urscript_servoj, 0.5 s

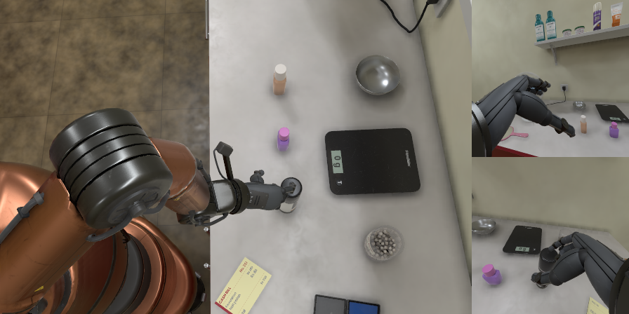R joints -5 46 -25 129 20 -49 48, 494 -295 190, 58 21 -79, 35 -94 1, 37, tips 13 5 104, 12 73 105, 6 37 62, -8 34 55. L joints 22 35 -3 101 88 57 -98, 558 190 377, 16 -82 -56, -90 12 -43, 81, tips 13 10 103, 18 -89 104, 3 -89 105, -11 -90 102. Torso joints 347. Camera 295 -429 1016, 20 26 -94, 69 -72 -5
servoj([-0.0816, 0.8088, -0.4361, 2.2507, 0.3478, -0.8613, 0.8461]) # right
rq_move(139) # right
set_thumb([0.013, 0.005, 0.104]) # right
set_index([0.012, 0.073, 0.105]) # right
set_middle([0.006, 0.037, 0.062]) # right
set_ring([-0.008, 0.034, 0.055]) # right
servoj([0.3816, 0.6047, -0.0451, 1.7597, 1.5407, 1.0015, -1.7060]) # left
rq_move(0) # left
set_thumb([0.013, 0.010, 0.103]) # left
set_index([0.018, -0.089, 0.104]) # left
set_middle([0.003, -0.089, 0.105]) # left
set_ring([-0.011, -0.090, 0.102]) # left
set_torso([0.347])

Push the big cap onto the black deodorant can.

servoj([-0.1194, 0.7197, -0.4506, 2.3465, 0.3596, -0.8719, 0.8243]) # right
rq_move(84) # right
set_thumb([0.013, -0.006, 0.104]) # right
set_index([0.012, 0.086, 0.105]) # right
servoj([0.3820, 0.6037, -0.0451, 1.7614, 1.5411, 1.0019, -1.7071]) # left
